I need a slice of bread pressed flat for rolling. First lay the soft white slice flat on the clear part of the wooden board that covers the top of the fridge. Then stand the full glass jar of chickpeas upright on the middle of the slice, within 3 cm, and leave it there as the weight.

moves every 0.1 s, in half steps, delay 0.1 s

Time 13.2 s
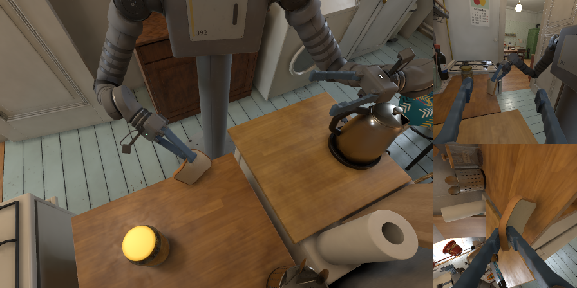C560 R483648324575551458455586525008e391660407 L569608353401507488488510599124e620652428

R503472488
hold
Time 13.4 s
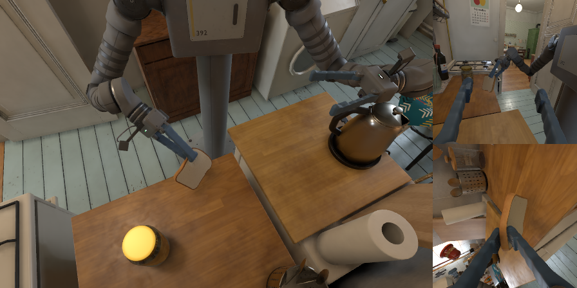C560 R484642321572556459452583528009e390655395 L569608353401507488488510599124e620652428

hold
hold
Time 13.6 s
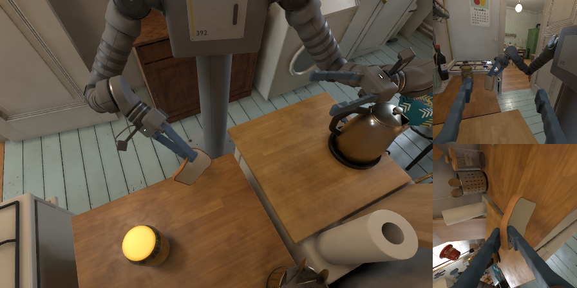C560 R484641321572556459451583528009e390655395 L569608353401507488488510599124e620652428

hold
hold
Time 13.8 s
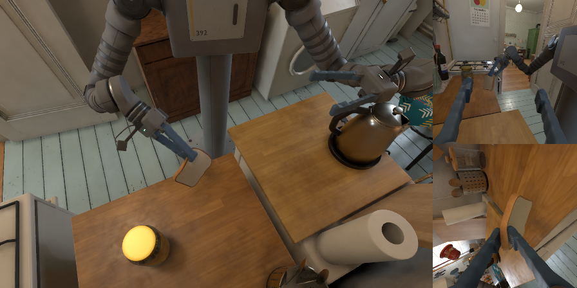C560 R484641321572556459452583528009e390655395 L569608353401507488488510599124e620652428

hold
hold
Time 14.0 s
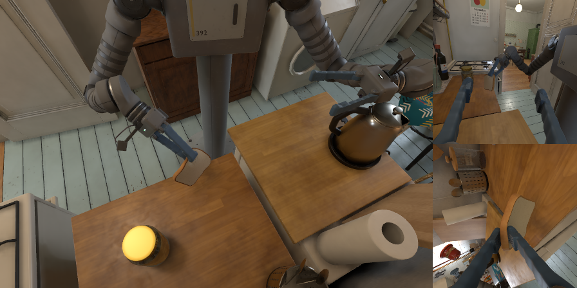C560 R484641321572556459452583528009e390655395 L569608353401507488488510599124e620652428

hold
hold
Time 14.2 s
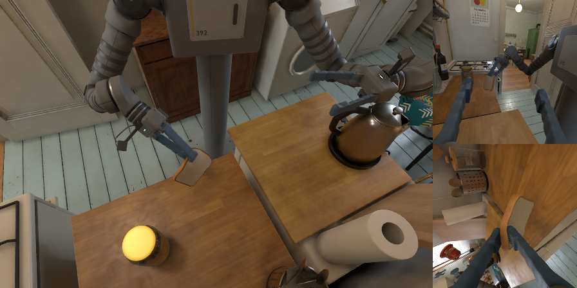C560 R484641321572556459452583528009e390655395 L569608353401507488488510599124e620652428

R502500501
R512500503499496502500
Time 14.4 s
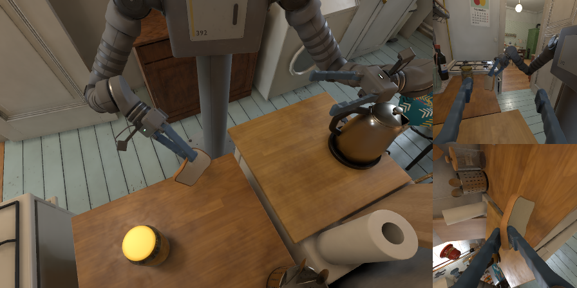C560 R484641321572556459452583528009e390655395 L569608353401507488488510599124e620652428

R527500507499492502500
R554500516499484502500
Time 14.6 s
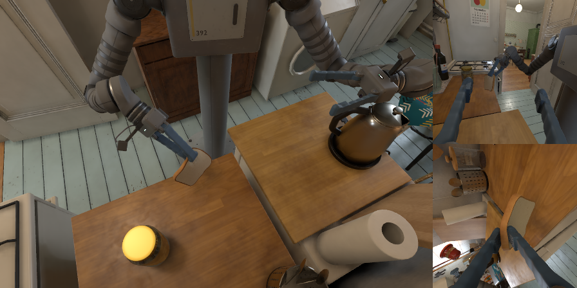C560 R485641321572556460451583528009e390655395 L569608353401507488488510599124e620652428

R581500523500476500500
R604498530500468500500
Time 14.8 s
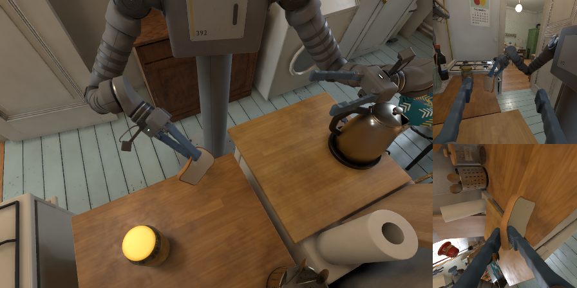C560 R490641323574556464449583525009e394655390 L569608353401507488488510599124e620652428

R619498534500464500500e570504438
R627498538500462500500e580502434
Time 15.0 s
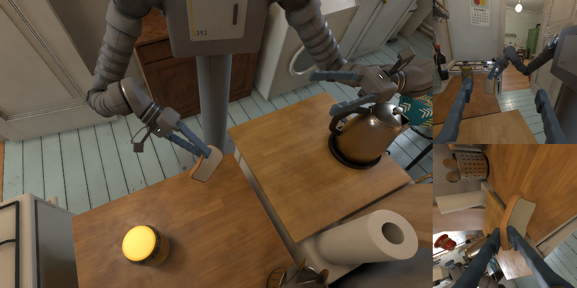C560 R499641325577556471447583520009e399655385 L569608353401507488488510599124e620652428

R628500540500462500500e585500436
R626500540500462500500e587494438
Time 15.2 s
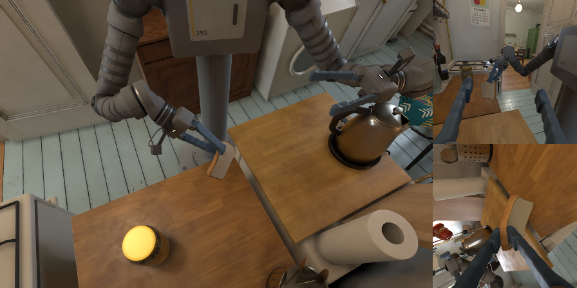C560 R508641328579557478446582515009e403655382 L569608353401507488488510599124e620652428

R626498540500460500500e591490439
R627498538500460500500
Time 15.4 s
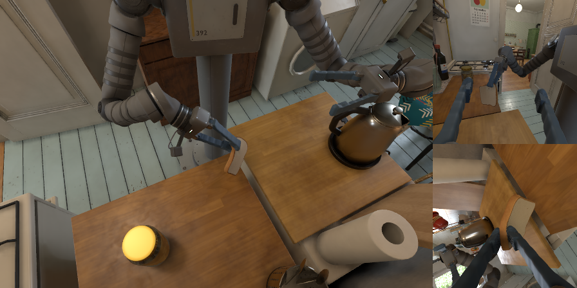C560 R521641332582557489444582507009e414654374 L569608353401507488488510599124e620652428

R627498538500460500500
R626498540500462500500
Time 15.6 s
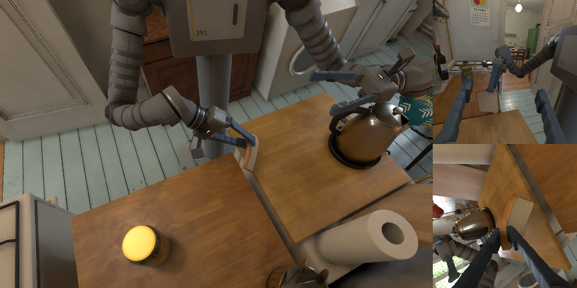C560 R532641335582557500443582500009e423652369 L569608353401507488488510599124e620652428

R626498540500462500500
R626498540500462500500e610470461
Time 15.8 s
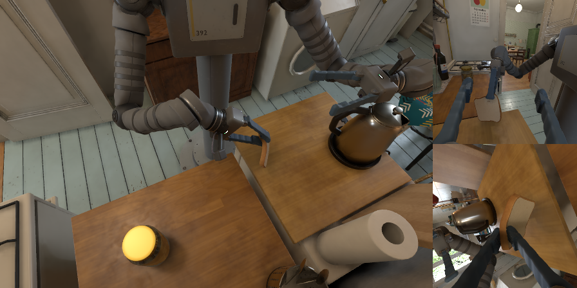C560 R541641338582557507443582495009e427651366 L569608353401507488488510599124e620652428

R625500537500462500500e614466466
R621508536500464500500e612464474
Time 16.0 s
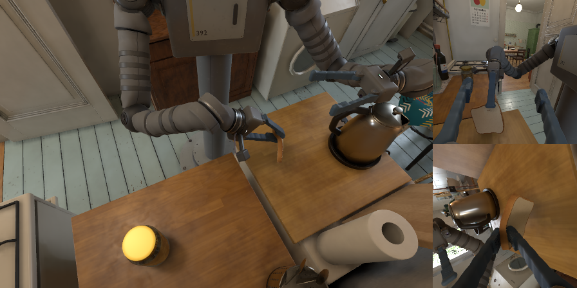C560 R554641342580557519444582487009e442647361 L569608353401507488488510599124e620652428

R607520533500466500500e600466483
R564550517498476499500e558490501
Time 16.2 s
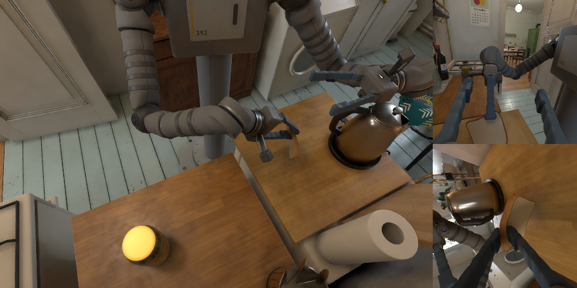C560 R563641345578557526445582483009e447645360 L569608353401507488488510599124e620652428

R515578500
R467590483
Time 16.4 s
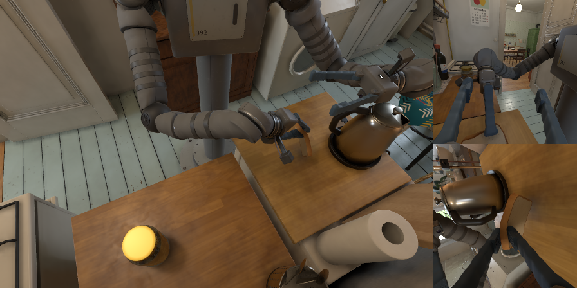C560 R571646347575558534447582477009e454644360 L569608353401507488488510599124e620652428

R441584472500500500500
R435570470
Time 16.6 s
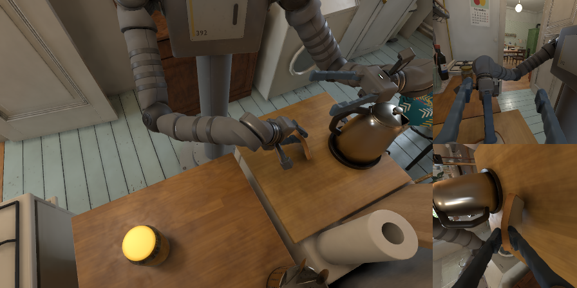C560 R569652346574557534448582476009e452646361 L569608353401507488488510599124e620652428

R439560473
R452546479
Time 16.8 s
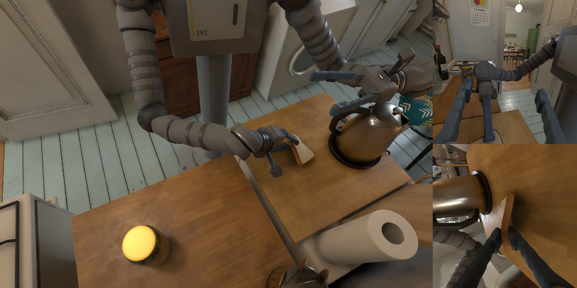C560 R562660343574557534448582476009e445649363 L569608353401507488488510599124e620652428

R467534485
R482520491
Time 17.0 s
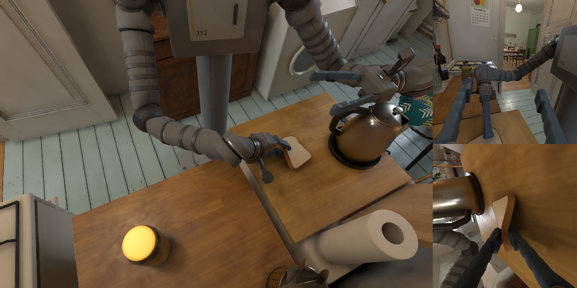C560 R558664341575557534448582476009e442650363 L569608353401507488488510599124e620652428

R493510496500500500520
hold
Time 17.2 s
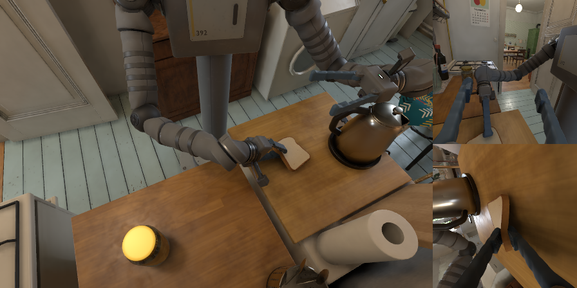C560 R556665340575557534448582476009e441650364 L569608353401507488488510599124e620652428

hold
R500500500
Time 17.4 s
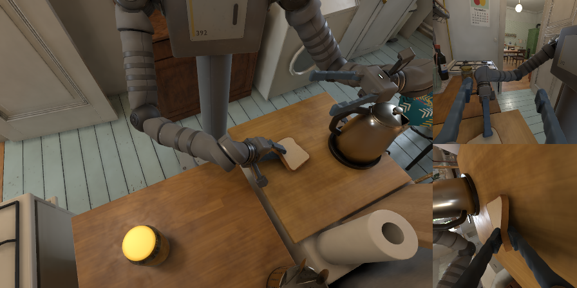C560 R556666340575557534448582476020e441650364 L569608353401507488488510599124e620652428

hold
hold
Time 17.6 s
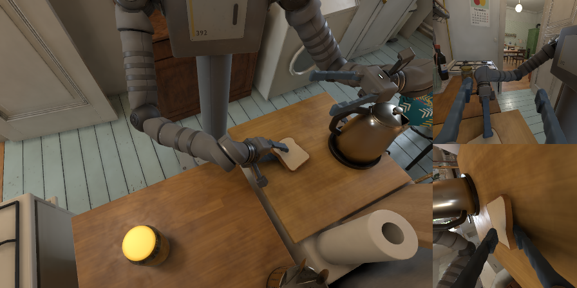C560 R556666340575557534448582476029e441650364 L569608353401507488488510599124e620652428

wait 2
R491498496
R480496490
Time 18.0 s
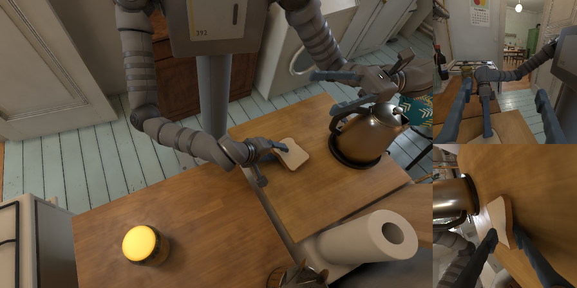C560 R556666340575557534448582476029e441650364 L569608353401507488488510599124e620652428

R460490481
R443482474e462494494
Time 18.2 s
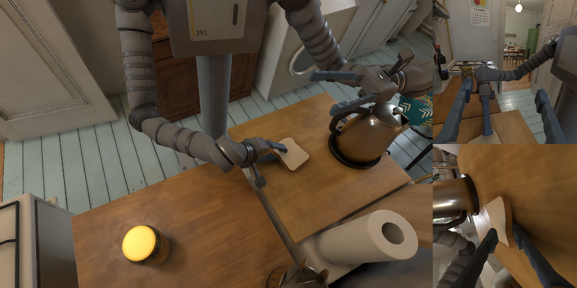C560 R554665339575557534448582476029e440650363 L569608353401507488488510599124e620652428

R433466470
R433448472
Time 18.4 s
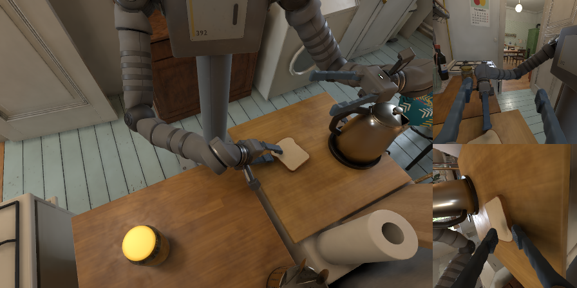C560 R549664337575557534448582476029e437649363 L569608353401507488488510599124e620652428

R445432475
R456426480
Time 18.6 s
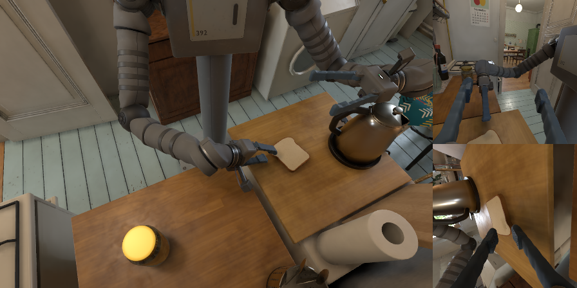C560 R543659334575557534448582476029e433648362 L569608353401507488488510599124e620652428

R471438486
R481456493
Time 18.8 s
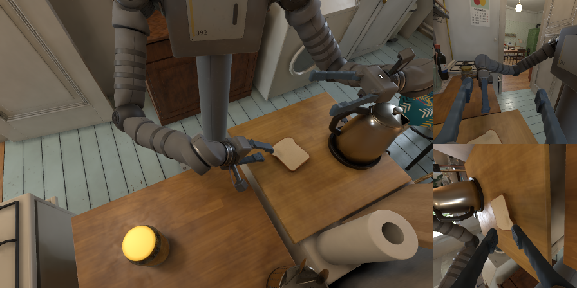C560 R539651332575557534448582476029e429643359 L569608353401507488488510599124e620652428

R491476496
hold
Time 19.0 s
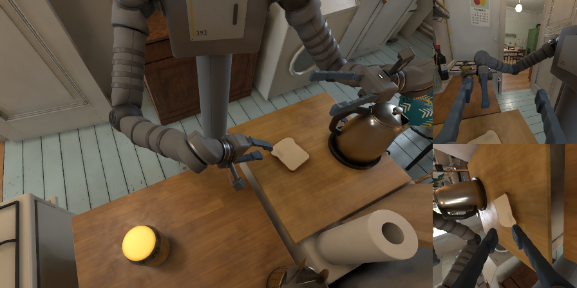C560 R538648332575557534448582476029e428642358 L569608353401507488488510599124e620652428

R500498500
hold
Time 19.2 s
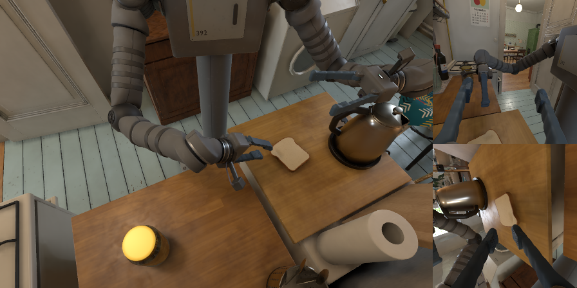C560 R538648332575557534448582476029e428642357 L569608353401507488488510599124e620652428

hold
R495490497498502501500
R486476492493504504500
R468450481484506506500
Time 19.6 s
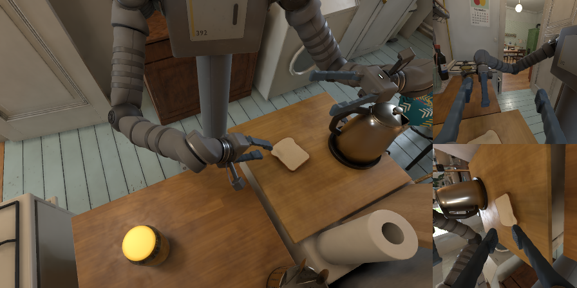C560 R538648332575557534448582476029e428642357 L569608353401507488488510599124e620652428

R453428475475508510540e463456476
R435414464468510512540
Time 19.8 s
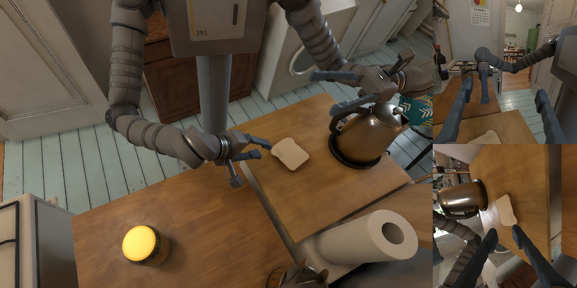C560 R535643330574561529445579473029e424638355 L569608353401507488488510599124e620652428

R422414459463512515540
R406432450460512516540
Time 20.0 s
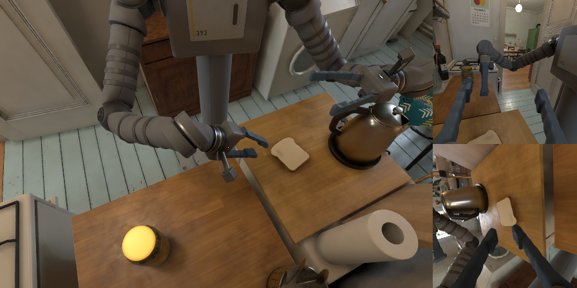C560 R531637328573565522443575468038e422635354 L569608353401507488488510599124e620652428

R395454445460514516540
R385480441460514516540e408458513
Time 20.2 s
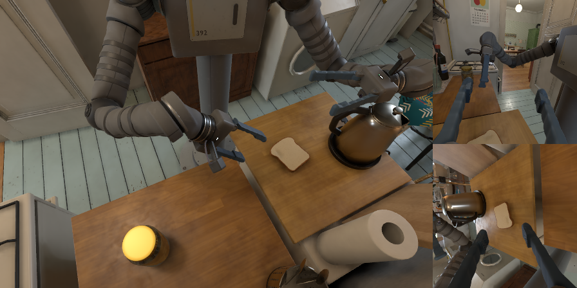C560 R521629323569571509436566461070e412626352 L569608353401507488488510599124e620652428

R380498437460514516540e406470527
R376506436460512516521e405478537
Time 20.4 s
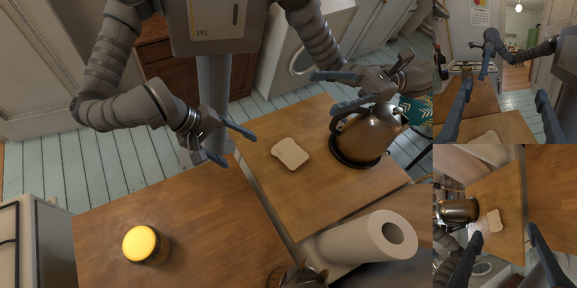C560 R513628319567574500433561457103e408625352 L569608353401507488488510599124e620652428

R374508436460512518500e406480543
R372508435460514518500
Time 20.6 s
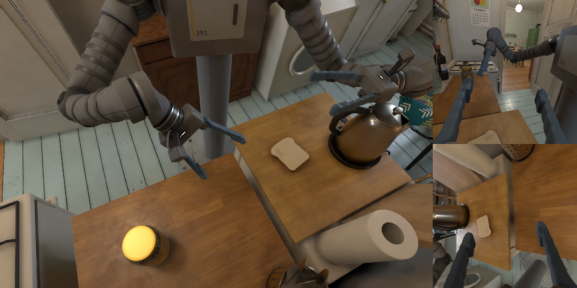C560 R500629312562577485427550452124e395622357 L569608353401507488488510599124e620652428

R374508436458514518500
R374508436459514516500
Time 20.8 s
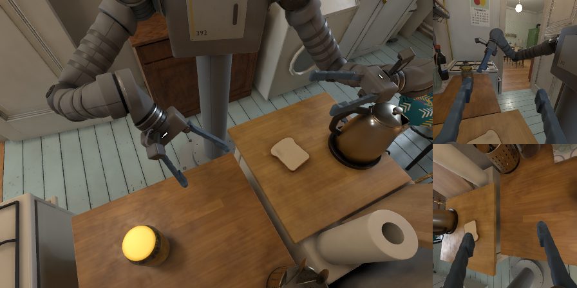C560 R492629307558578476424542450124e391621359 L569608353401507488488510599124e620652428

R374506436459514516500
R374506436460514518500
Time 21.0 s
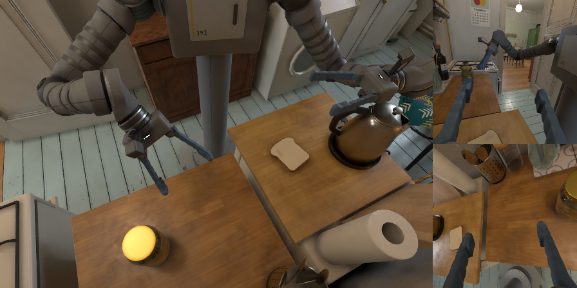C560 R478630300552576461419529449124e380619367 L569608353401507488488510599124e620652428

R374506436460514518500
R382506440462514517500
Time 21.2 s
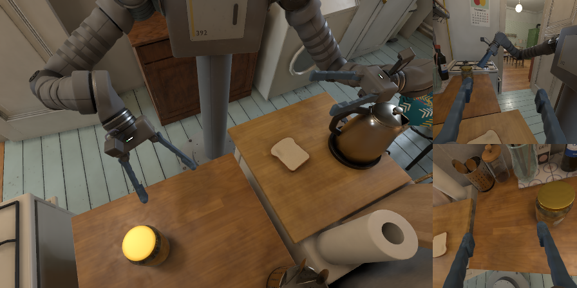C560 R467630295546573450416519449124e374618373 L569608353401507488488510599124e620652428

R392506447465512514500
R418502460472510511500
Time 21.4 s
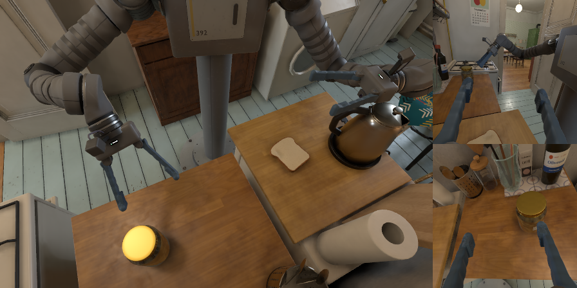C560 R459631291542570443414511451124e372618376 L569608353401507488488510599124e620652428

R443502472480506507500
R471500484
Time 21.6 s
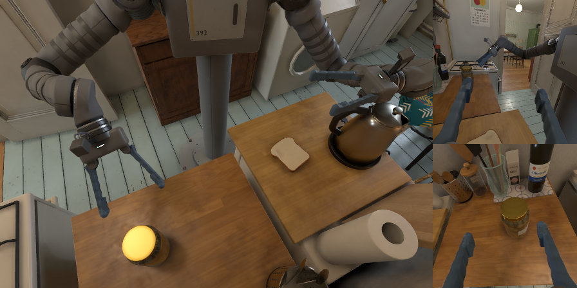C560 R450631286537565434412503453124e367617383 L569608353401507488488510599124e620652428

R487500493
hold
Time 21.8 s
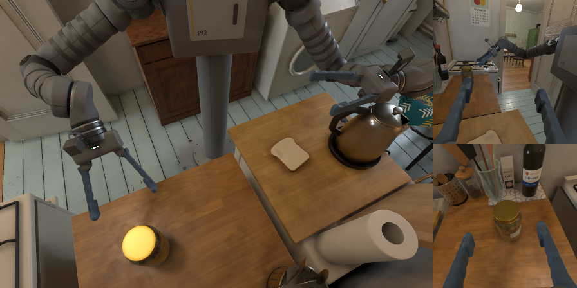C560 R448631285536563432411501453124e366617383 L569608353401507488488510599124e620652428

hold
R504510493
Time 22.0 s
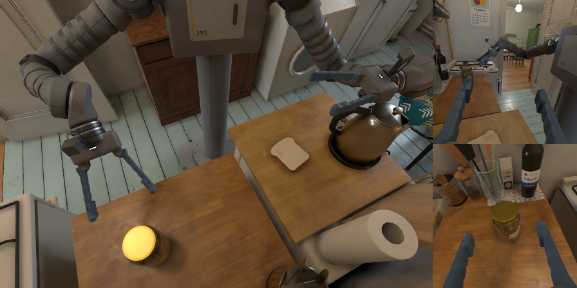C560 R447631285536563431411500454124e366617384 L569608353401507488488510599124e620652428

R509520482
R519542461
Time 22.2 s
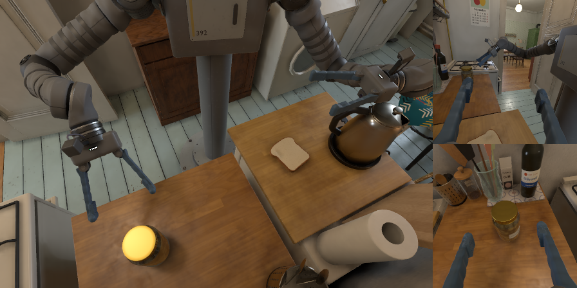C560 R448633283536563431411500454124e367618383 L569608353401507488488510599124e620652428

R526558443
R534574428
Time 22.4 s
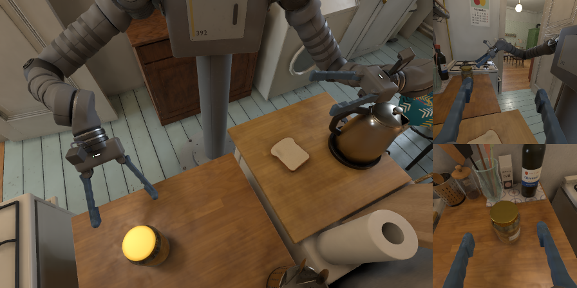C560 R449636281536563432411500454124e368619382 L569608353401507488488510599124e620652428

R537580425
R535578431
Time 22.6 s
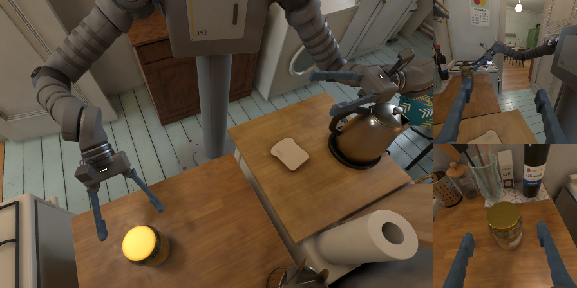C560 R453644272536563432411501453124e375626377 L569608353401507488488510599124e620652428

R530568440
R522552454
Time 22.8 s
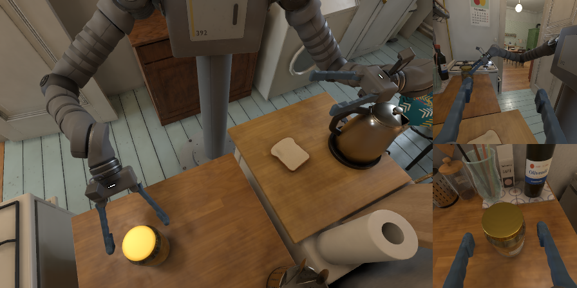C560 R456650267536564432411501453124e380629374 L569608353401507488488510599124e620652428

R516536469
R508520484
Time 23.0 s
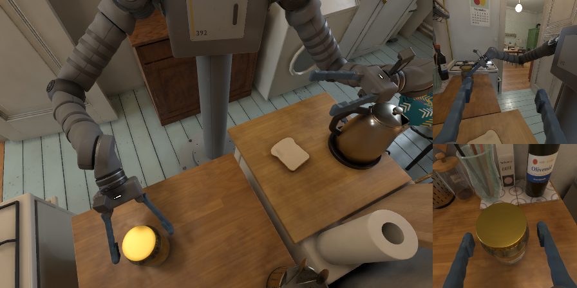C560 R457653264536563432411501454124e382630373 L569608353401507488488510599124e620652428

hold
hold
